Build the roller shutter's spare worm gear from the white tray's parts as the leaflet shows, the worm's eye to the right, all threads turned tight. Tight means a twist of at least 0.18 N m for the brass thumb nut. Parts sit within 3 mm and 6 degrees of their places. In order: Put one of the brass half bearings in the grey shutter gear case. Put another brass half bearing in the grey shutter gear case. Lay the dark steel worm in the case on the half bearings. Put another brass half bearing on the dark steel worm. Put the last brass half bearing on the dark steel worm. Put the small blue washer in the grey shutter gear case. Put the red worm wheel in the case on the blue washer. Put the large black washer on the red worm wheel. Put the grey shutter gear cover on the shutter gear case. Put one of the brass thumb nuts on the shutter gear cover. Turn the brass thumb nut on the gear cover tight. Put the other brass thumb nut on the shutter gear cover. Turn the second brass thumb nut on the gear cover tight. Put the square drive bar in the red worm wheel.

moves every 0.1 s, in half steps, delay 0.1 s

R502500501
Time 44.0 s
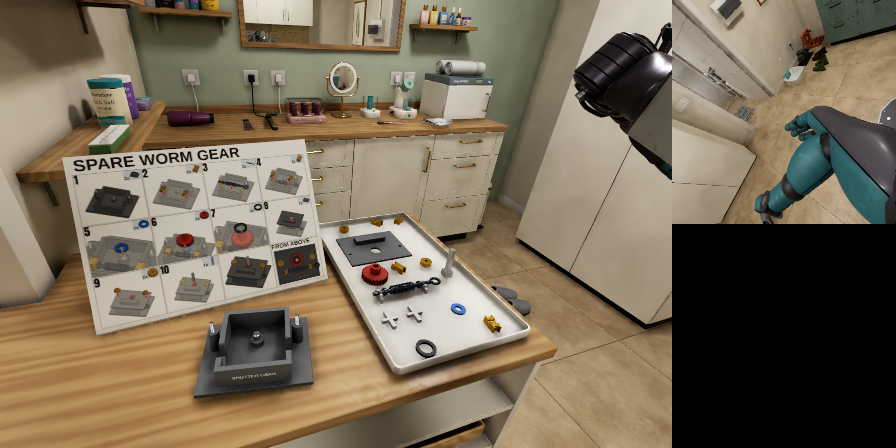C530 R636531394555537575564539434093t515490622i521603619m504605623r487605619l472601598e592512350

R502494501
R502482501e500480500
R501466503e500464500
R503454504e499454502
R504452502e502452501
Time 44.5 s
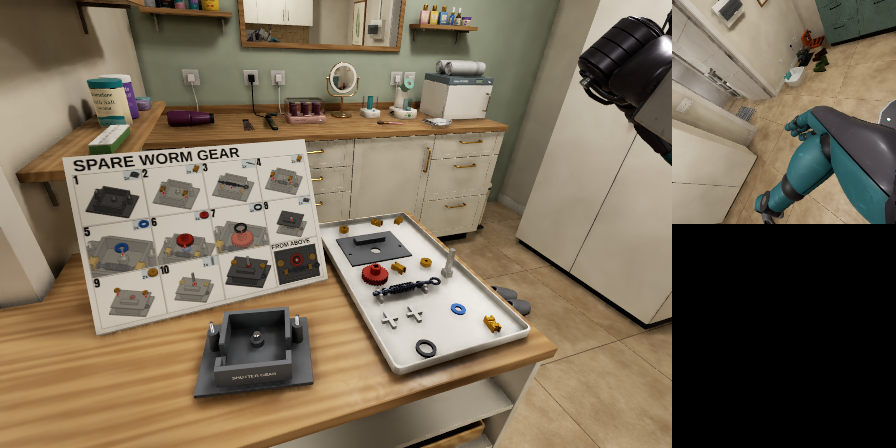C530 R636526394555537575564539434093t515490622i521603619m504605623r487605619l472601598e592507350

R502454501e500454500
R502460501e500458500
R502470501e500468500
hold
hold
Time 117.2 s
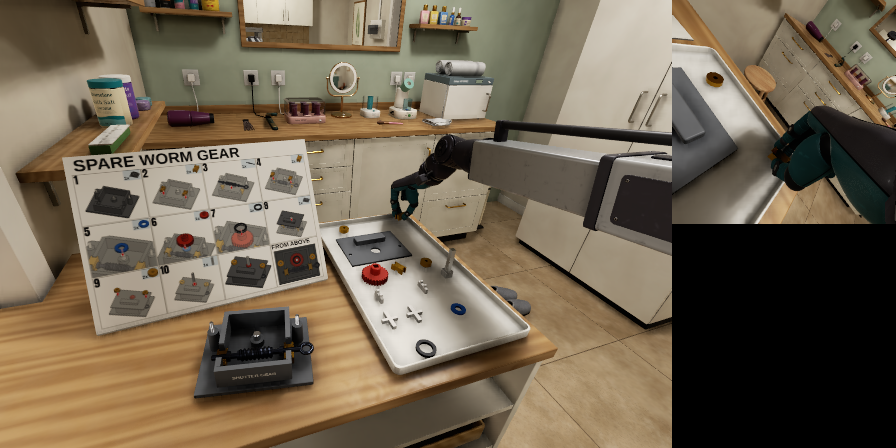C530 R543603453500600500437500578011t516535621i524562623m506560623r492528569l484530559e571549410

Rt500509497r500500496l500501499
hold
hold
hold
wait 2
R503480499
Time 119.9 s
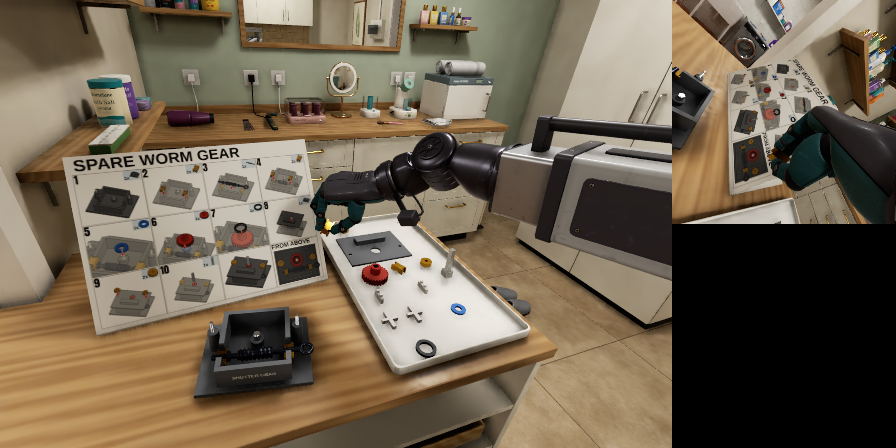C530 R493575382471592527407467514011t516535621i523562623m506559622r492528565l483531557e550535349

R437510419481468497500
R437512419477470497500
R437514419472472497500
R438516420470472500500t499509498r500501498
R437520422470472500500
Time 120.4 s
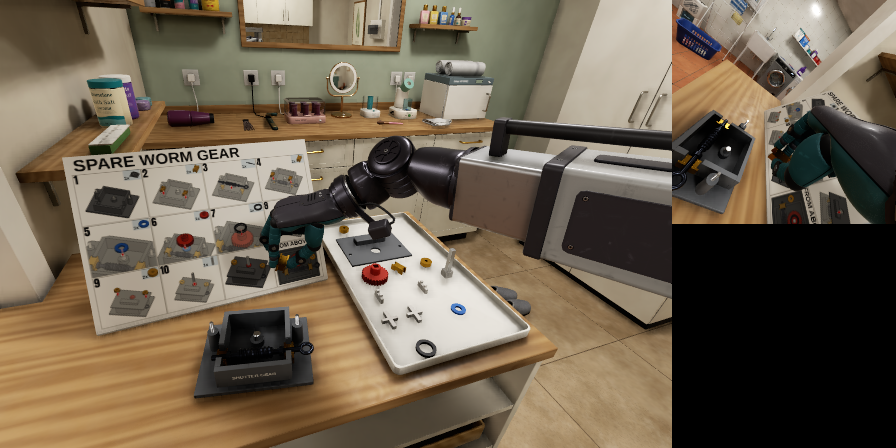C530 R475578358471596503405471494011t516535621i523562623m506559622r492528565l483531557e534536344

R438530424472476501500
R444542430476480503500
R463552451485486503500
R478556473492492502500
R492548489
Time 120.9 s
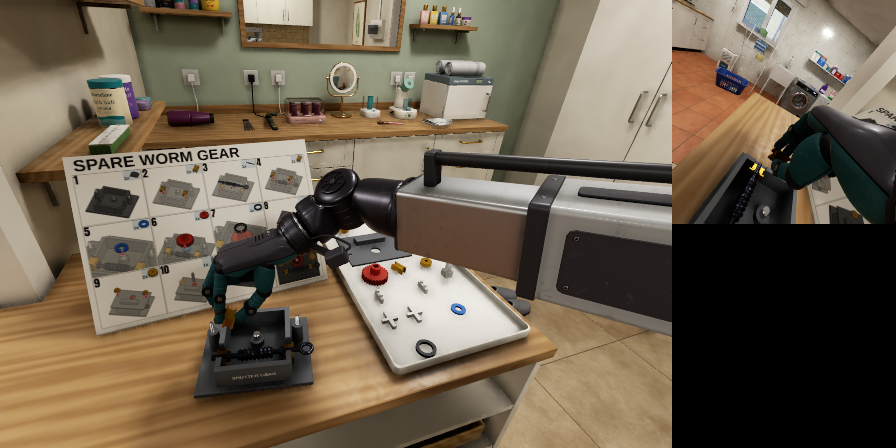C530 R460587337471593478408467481011t515534622i523561623m506559622r492529565l483531557e519546342

R499532497497498501500
R502516501
hold
hold
hold
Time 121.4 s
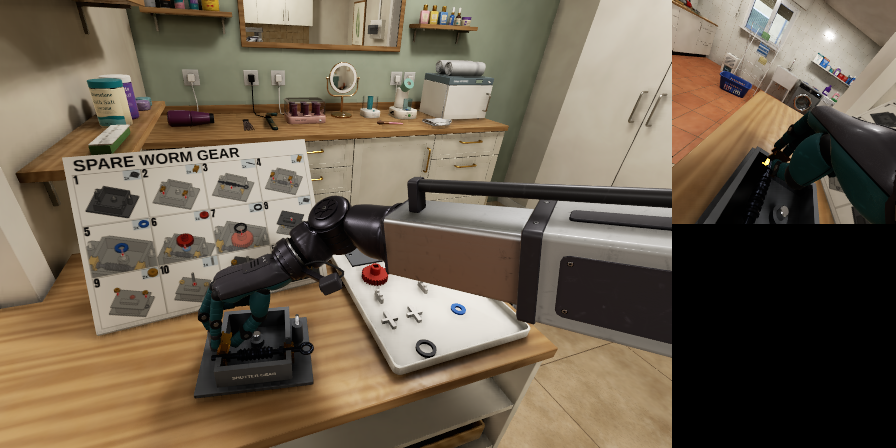C530 R459595336471593475408466480011t515534622i523561623m506559622r492529565l483531557e518553342

hold
Rt501510496r499500498
hold
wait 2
R502504501500508500500
R500508500500514500500
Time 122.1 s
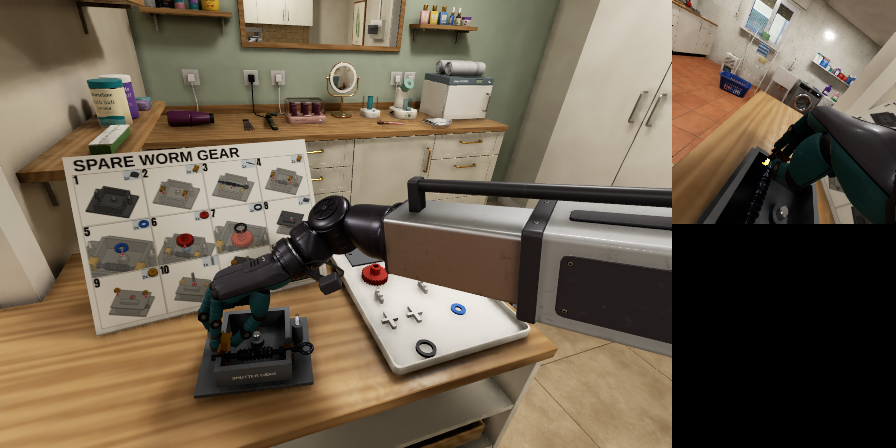C530 R459595336471593475408466480011t515534622i523561623m506560622r492529564l483531557e518553342

R498506499
R499504502
R501502503504500502500
R501500503508500502500
R502500501514502503500
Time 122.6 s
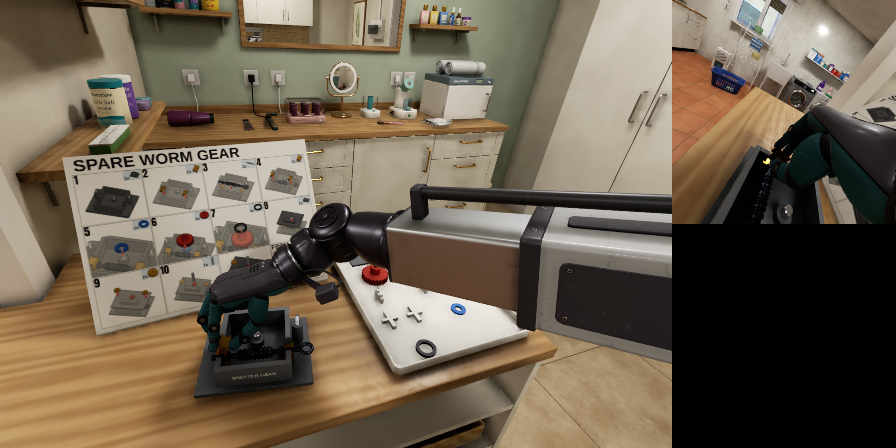C530 R458597335470593478407466485011t515535622i523561623m506560622r492529564l483531557e518555340

R503500499520502504500
R502502496520500504500
R497502496512500502500
R493500496507502495500
R490498497505504487500
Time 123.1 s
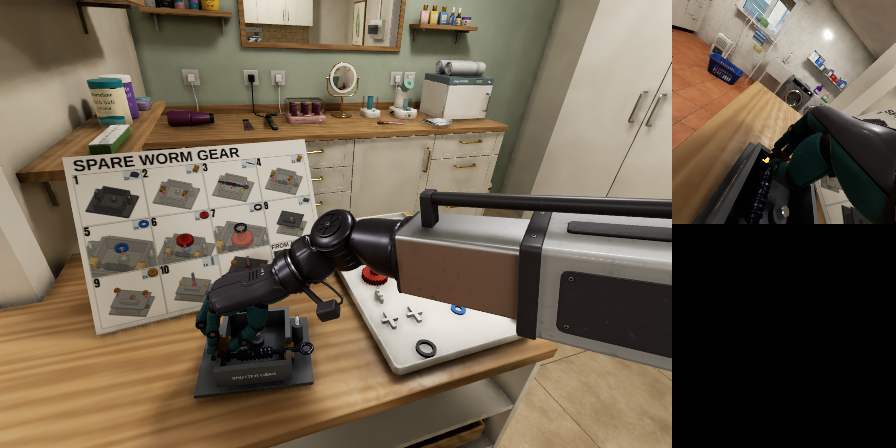C530 R458597335467594492408466481011t516535622i523562623m506559622r492529564l483531557e519554334

R492498498504506480500
R492498498504504475500
R495498502505494478500
R496498503504484484500
R499498502502492488500
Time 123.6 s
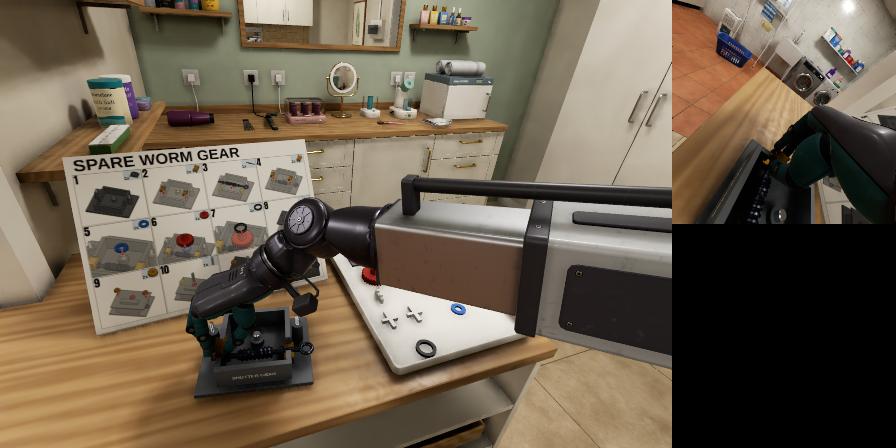C530 R456597334484599497403484481011t515534622i523560622m506559622r492529564l483531557e512548332

R502500501502504488500
R502502501501506489500
R502502501501502494500
hold
R504500502
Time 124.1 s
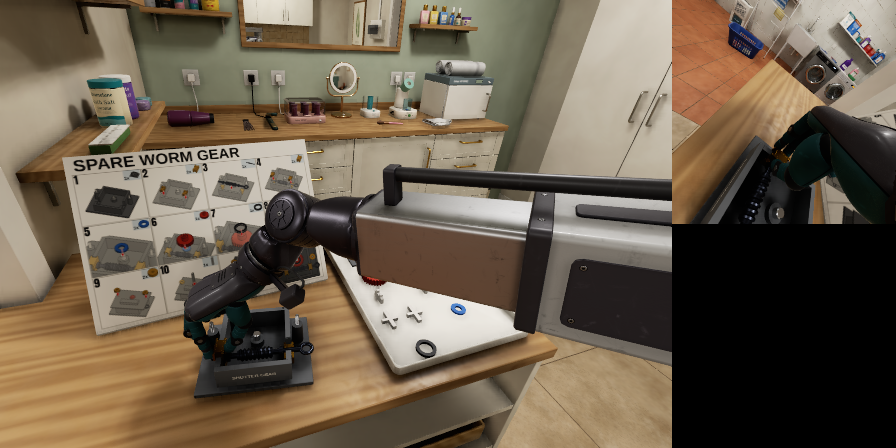C530 R456598334494600499402494479011t515534622i523561623m506559622r492529564l483531557e507546332

hold
hold
R504500502498500508500
R505500503496500516500t500507498i500498499m500496498r500500499l501500500
R504500505497500514500t500502500i500499500m500499500l501500500
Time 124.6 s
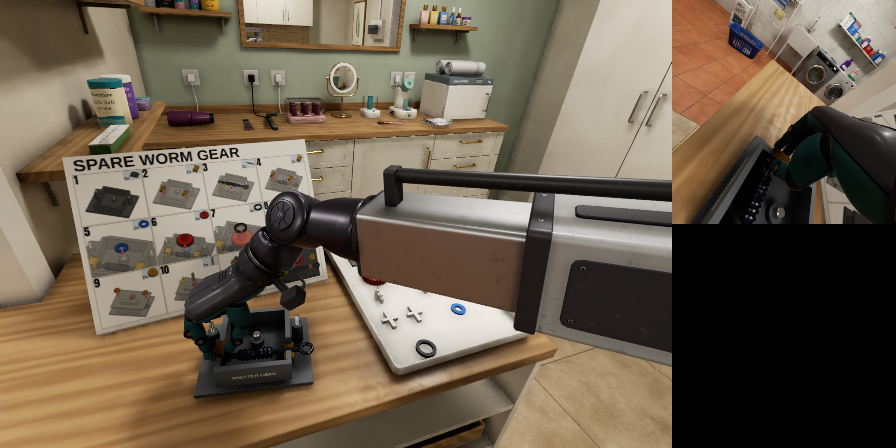C530 R456598334492600498403492479011t515534621i523561623m506560622r492529564l483531557e508547332

Rt500499500i500501500m500501500r499500500l500500501
R502500501r499500500l500500501
Rt500499500i500501500m500501500r499500500
Rt500499500i500501500r500500499
Rt500497500i500503500m500503500l501500500
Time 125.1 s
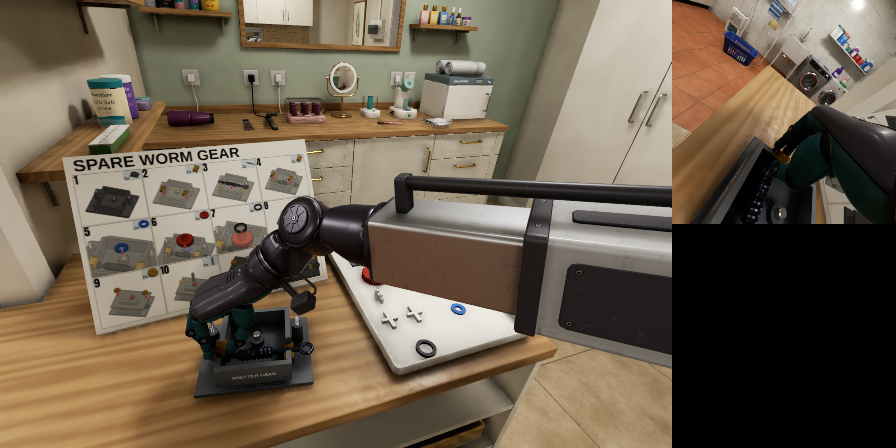C530 R456599334486599497403486479014t515533622i524562623m506561623r491529565l483531557e511548332

Ri500503500m500504500r500500503l500501504
Ri500502500r500499506l500500508
Rm500502500r500502509l500501510
Rt500499500i500501500m500501500l500500506
Rr500501504
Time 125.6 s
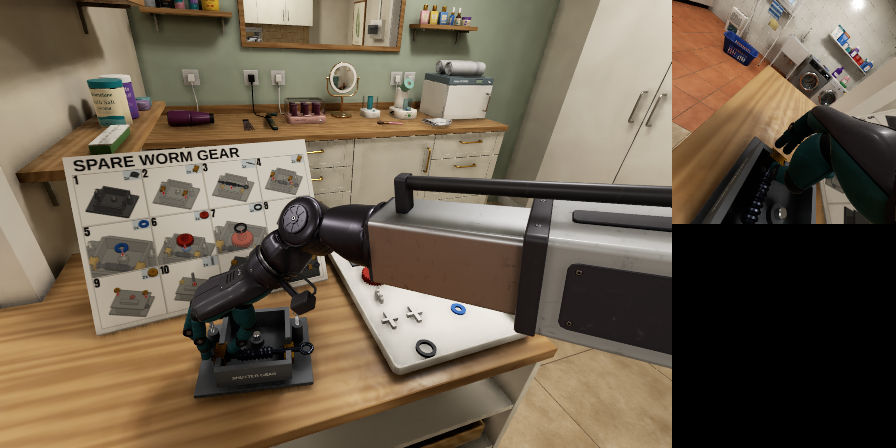C530 R456599334486599497403486479020t515530622i524565623m507565623r492528571l482531563e511548332

Rr500501503l500501502
Rr500501503l500501502
Rl500501504
hold
Rl500500503
hold
R501488503
R501474503t500498500i500502500m500502500
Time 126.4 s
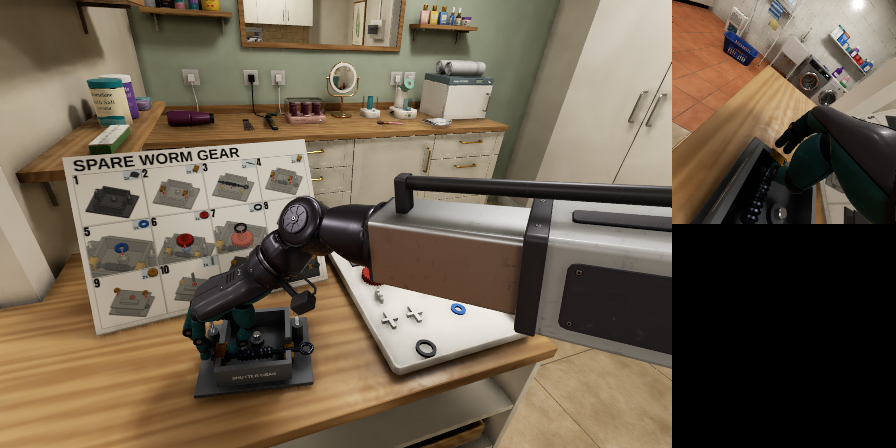C530 R456598334486599497403486479022t515529622i524566623m507566623r492531578l482532570e511548332

R504460502
R510448507i500501500
R532442526506496506500
R555444545512492511500
R576458558519490515500
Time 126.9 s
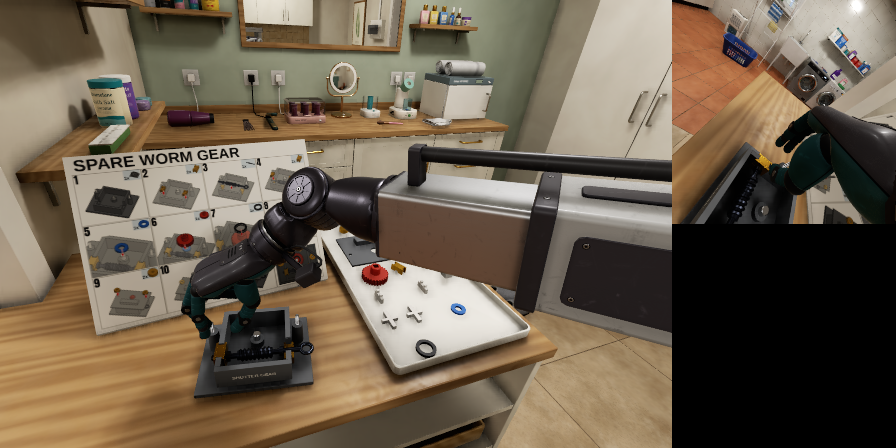C530 R459587337485599499404485478025t515527622i524568623m507568623r492531578l482532570e514539334

R583472565525488518500
R588484569527486514500
R590490570527486510500
R587494571524484506500
R587496571521482500500
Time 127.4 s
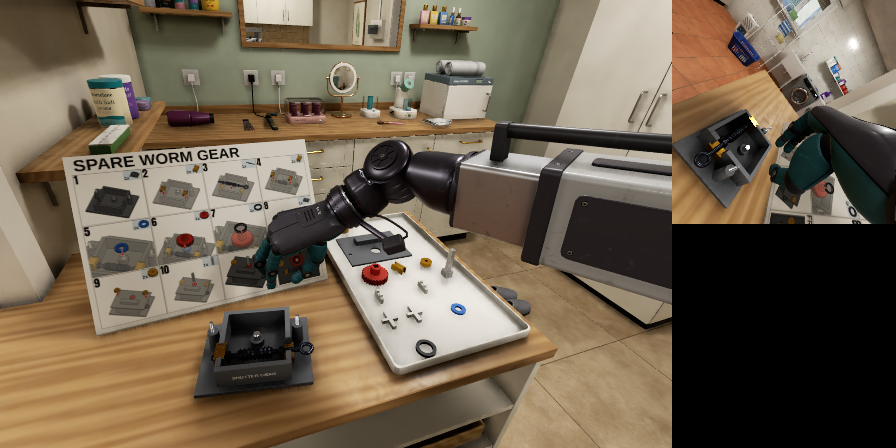C530 R480580354470594518410479462025t515527622i524567623m507568623r492531578l482532570e538535342

R586498573517482493500
R586500573513484489500
R585504574507484483500
R585506574501482480500
R581506577493482476500
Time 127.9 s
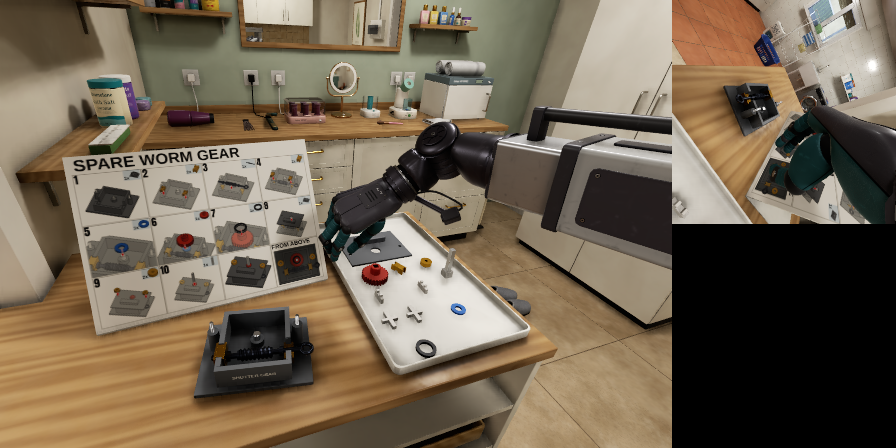C530 R503579374471592526417489446025t515527622i524567623m507568623r492531578l482532570e553533358

R580508576485484472500
R580514576480486469500
R577520572477486472500
R567528565476488476500
R555536554481490481500
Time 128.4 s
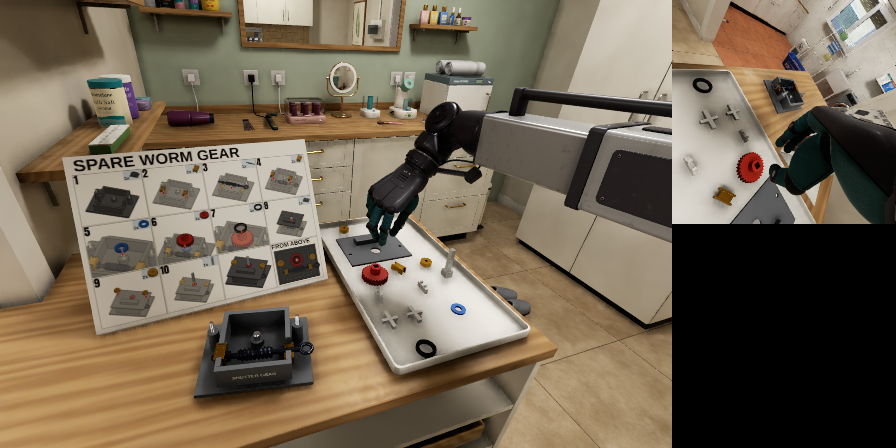C530 R525583393490599511425499434025t515527622i524567623m507568623r492531578l482532571e560532386

R536536535487494486500
R517528516493498492500
R506516506
R504506502
hold
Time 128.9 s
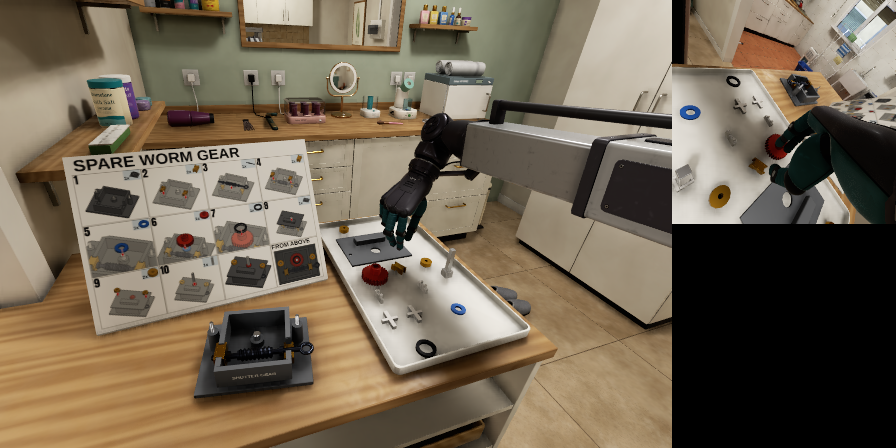C530 R534590400500600500428500430025t515527622i524567623m507568623r492531578l482532571e561538399

hold
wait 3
R502514501
R500532500500498500500
R501548498
R503556499500498500500
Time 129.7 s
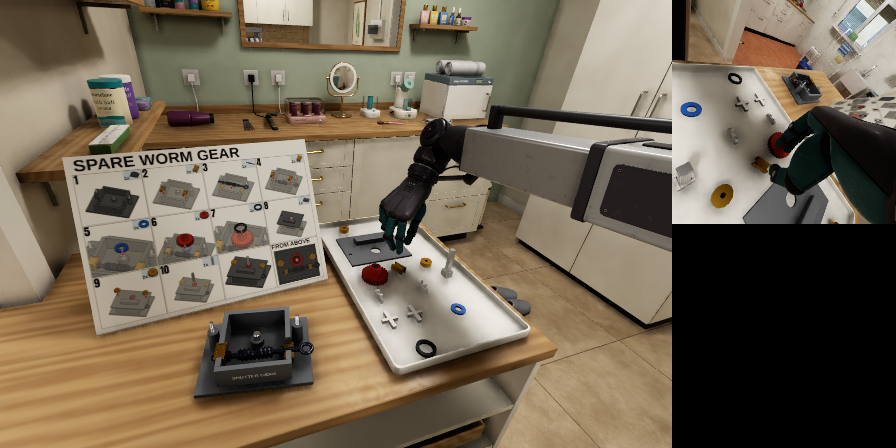C530 R534594400500600500429500430025t515527622i524567623m507568623r492531578l482532571e561541399

R503550499
R502538501
R502524501
R503516499
R503508499
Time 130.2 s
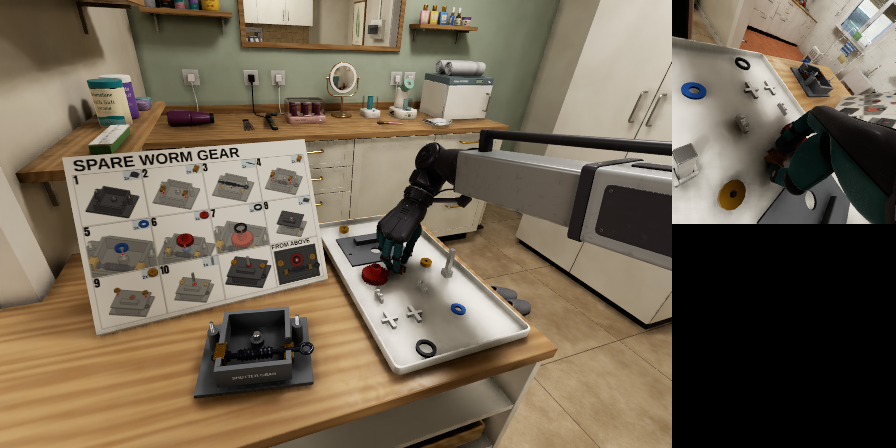C530 R534606400500600500429500429025t515527622i524567623m507568623r492531578l482532571e560551399

R502502501
Rt500502500i500498500m500499500
Rt500505500i500495500m500495500
Ri500495500
Rt500505500i500494499m500495500
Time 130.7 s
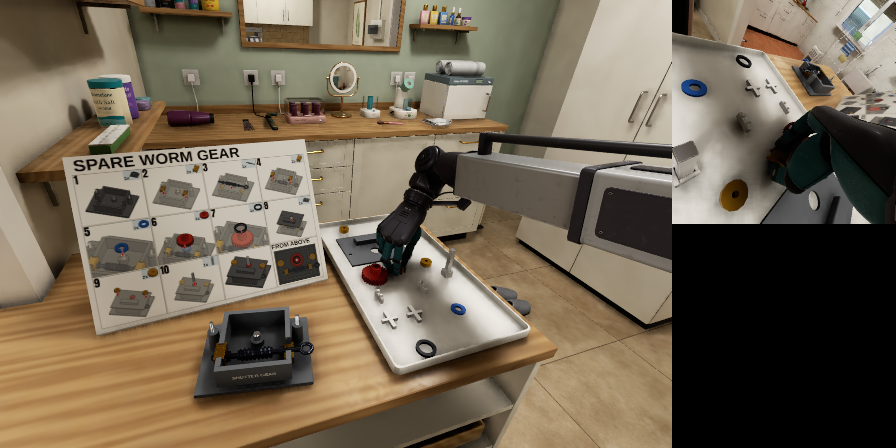C530 R534607400500600500429500429020t515530622i524564623m507565623r492531578l482532571e560552399

Rt500504500i500495499m500495500
Rt500504500m500495500
Rt500499500i500503501m500495500
Rt500503499i500502500m500499499
Rt501508497i499499500m499497498r500499497l501500498
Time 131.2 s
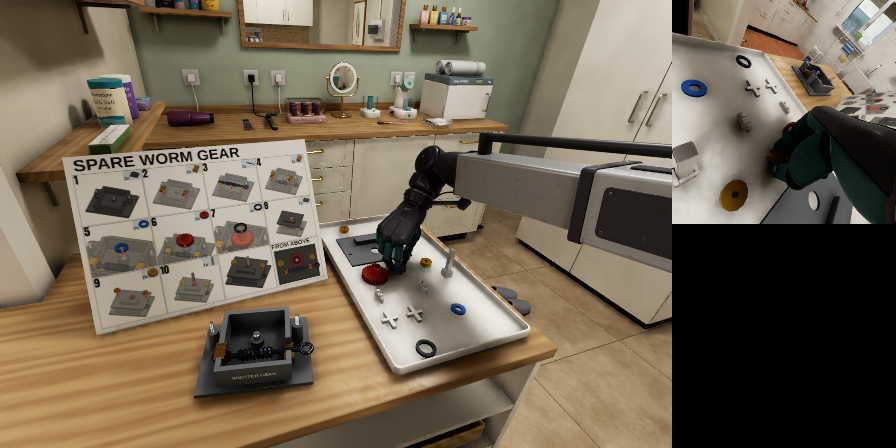C530 R534607400500600500429500429014t515532622i524562623m507560623r492531578l482532571e560552399

Rt501514495i499495499m499496497r500499496l502499496
Rt501512496r500499496
R502496501i499494499m500493498r500499496l502499496
R502492501r500499496l501499496
R502486501r500499496l501499496
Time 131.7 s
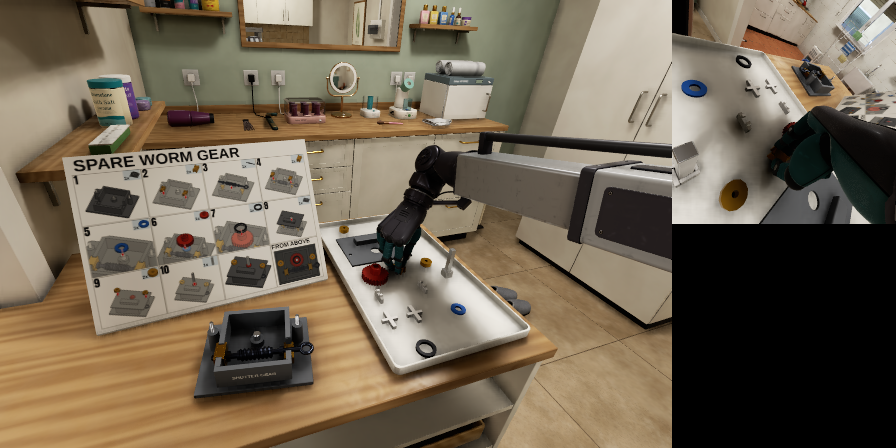C530 R534606400500600500429500429011t515535621i523561623m506560623r492530574l483531565e560552399

R502482501r500499496l501499496
R502480501r500499496l501500496
R502480501r500499496
Rr500499496
R502496501m499494497r500500496l500501498
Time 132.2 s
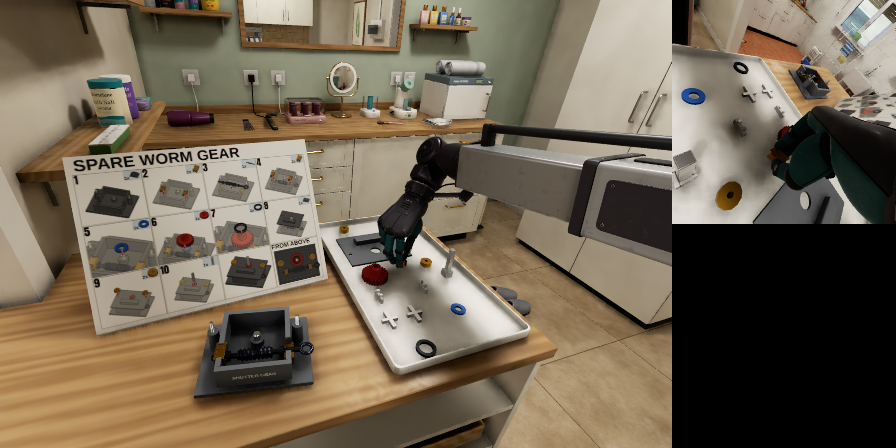C530 R534602400500600500429500429011t515535622i523561623m506560623r492528568l484530559e560548399

hold
hold
Rt500511496m500494497r499500497l500500499
hold
hold
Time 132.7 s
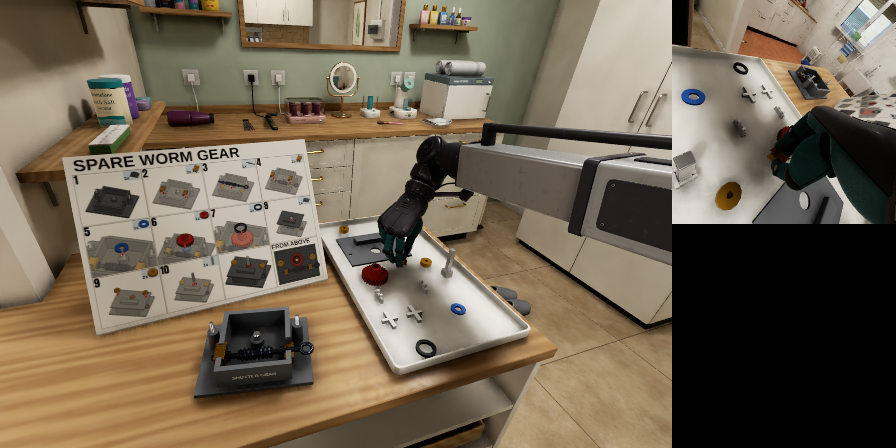C530 R534602400500600500429500429011t515535622i523561623m506559623r492528565l483531557e560548399

R502478501
R502456501
R499432497501500503500
R492416489503502506500
R477424467511506513500
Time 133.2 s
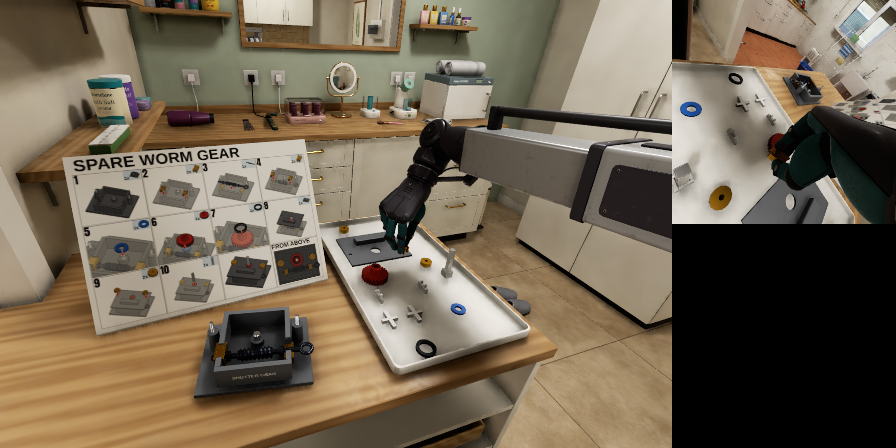C530 R533591399499600501429500430011t515535622i523561622m506560623r492528564l483531556e561541399

R463442446520512522500
R453460434523514526500
R450474433523514526500
R444482427521518525500
R438488420516520525500
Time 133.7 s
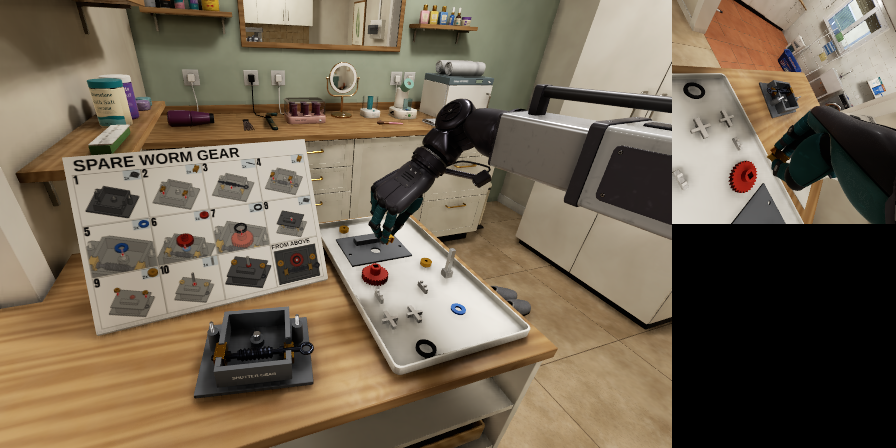C530 R521578384481596520422498438011t515535622i523561622m506560623r492528564l483531556e562529375

R433492417505520521500
R430496418493522517500
R431502421482520513500
R434506424475518509500
R442510435468514506500
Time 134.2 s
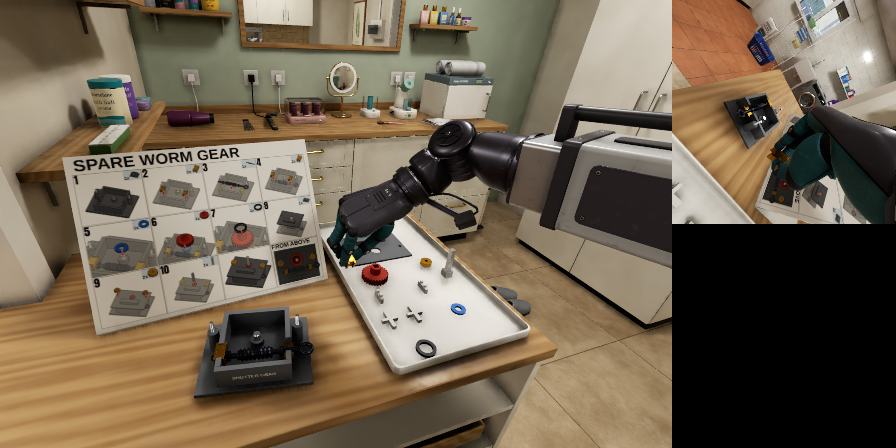C530 R502577362472594522412484455011t515535622i523561622m506560623r492528564l483531556e555531349

R449512446462510503500
R455514456461508502500
R461518459461506502500
R462526460461504502500
R463538462463504501500
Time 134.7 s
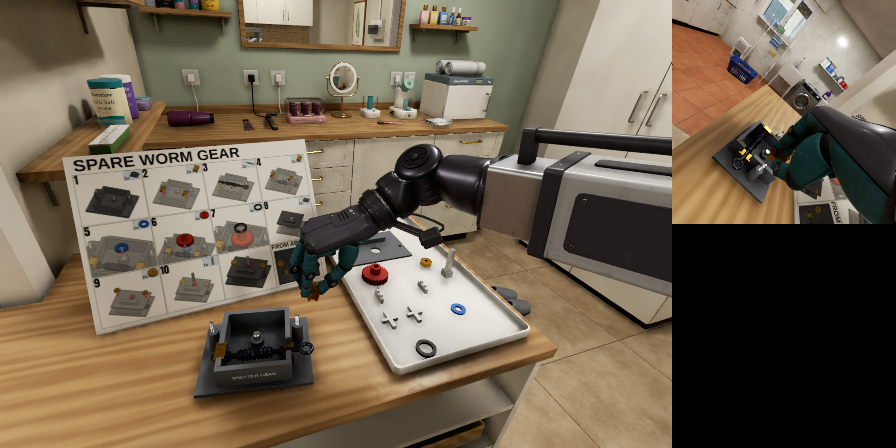C530 R489581347472596492409470471011t515534622i523560622m506560623r492528564l483531556e545537344

R472548472472504501500
R483554482481502501500
R495546493
R500532500
R502516501
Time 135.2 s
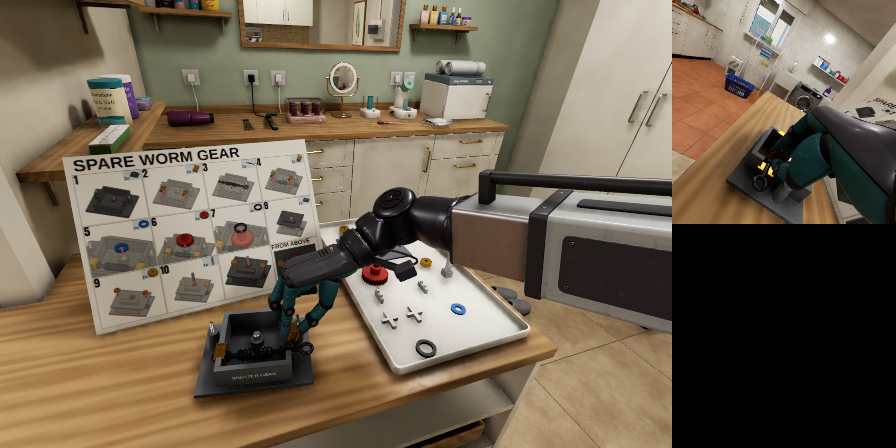C530 R483593340471592475409465478011t514534622i523560622m506560623r492528564l483531556e539551345

hold
hold
hold
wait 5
R504504502498514499500
R503508499498524499500
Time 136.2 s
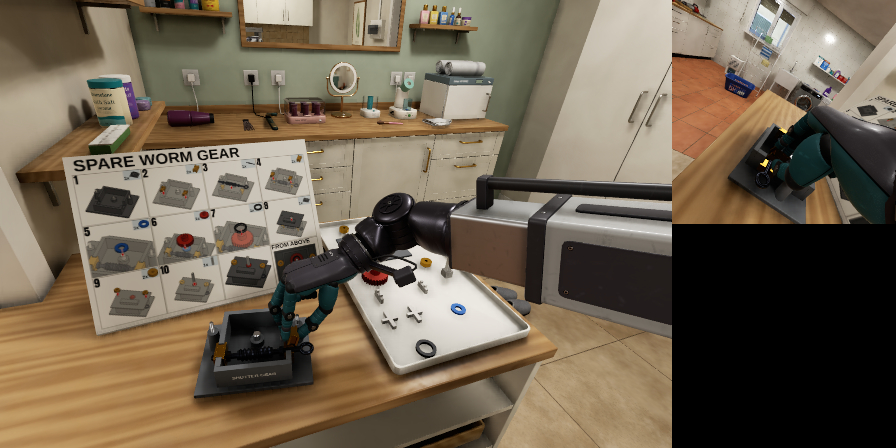C530 R483595340471592475409465478011t514534622i523560622m506560623r492528564l483531556e539553345

R501506498500518500500
R500504500
R501502503504500502500
R501500503508500502500
R502500501515500501500
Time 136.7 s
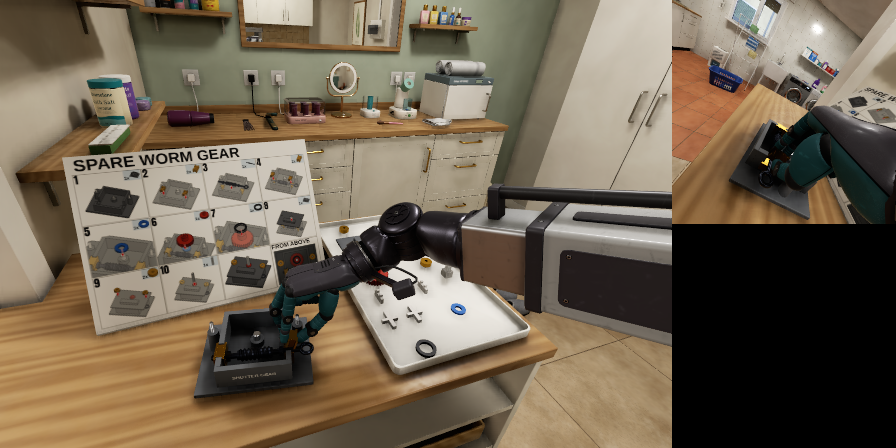C530 R483597340468592479407465489011t515534622i523560622m506560623r492528564l483531556e541554340

R501502498521500502500
R500502496519500503500
R499500497512500502500
R494500499507502495500
R489500499505504487500t499510497i500496499
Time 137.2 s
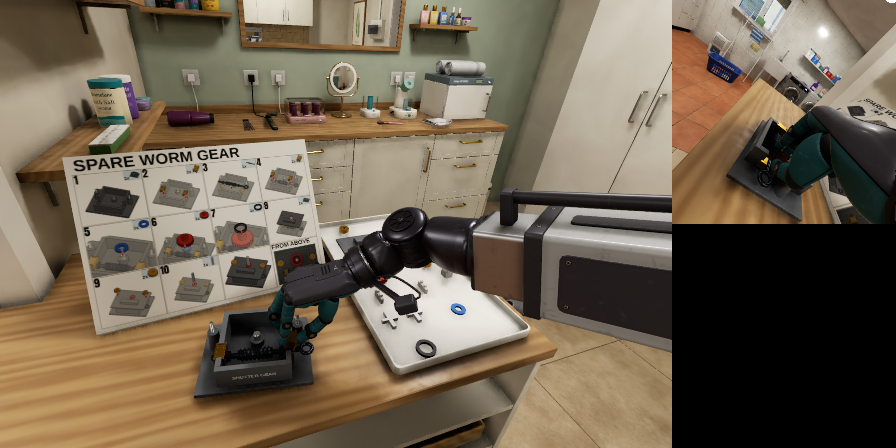C530 R482597339467594492407466484011t515534622i523561622m506560622r492528564l483531556e542553335

R489498499504506480500
R491498500504506475500
R495498502502494479500
R498498504502484483500
R499500502503490486500
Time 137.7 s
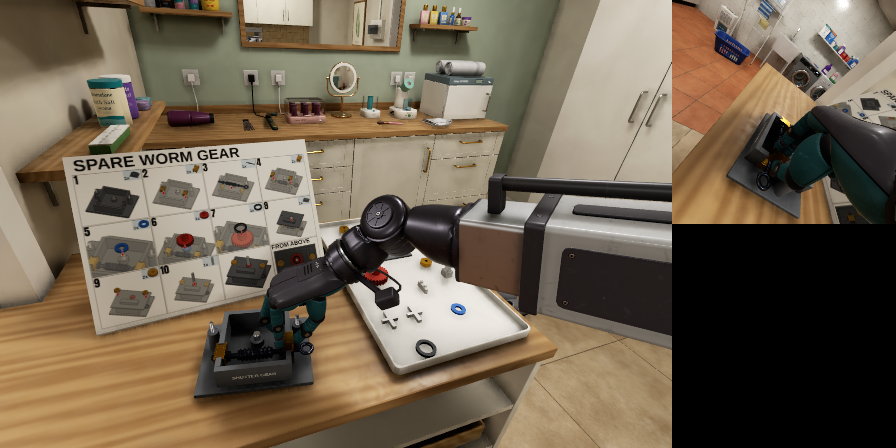C530 R481597339482598497403482486011t514533622i523559622m506559622r492528564l483531556e534547333

R500500500502504488500t500512496i500498500
R502502501500506491500
R504504502501502494500
hold
hold
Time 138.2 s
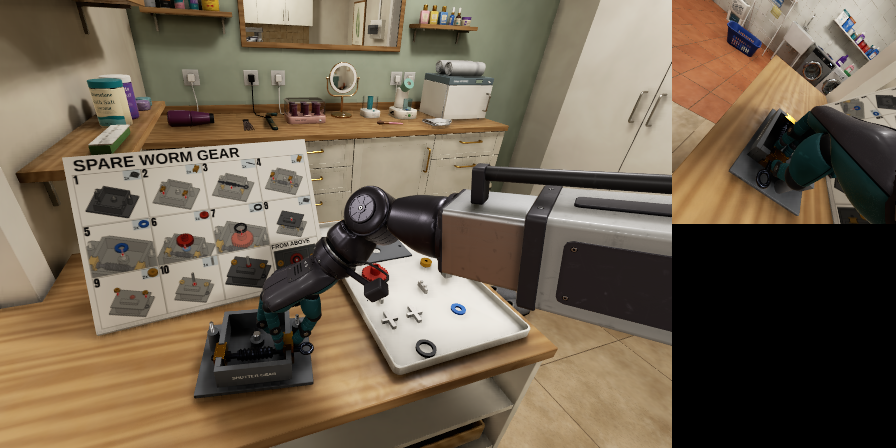C530 R481598339494600498402494483011t514534622i524560622m506559622r492528564l483531556e530545333

hold
R501500503501500494500
R499502502502500488500t500508497m500495498
R499504502501500489500t500503499i500499500m500498499
R501504503t500499500i500501500m500501500r500500501
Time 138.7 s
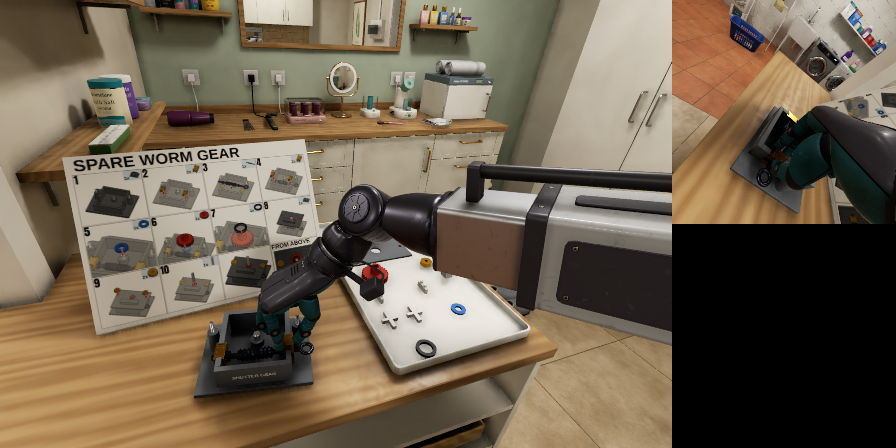C530 R481598339499600499402499483011t514534622i524560622m506560622r492528564l483531556e528544333

R504502502r500500499
Rt500499500i500501500m500501500r500500499
Rt500499500i500501500m500501500r500500499
Rt500497500i500503501m500503500
Rt500496500i500504500m500504500
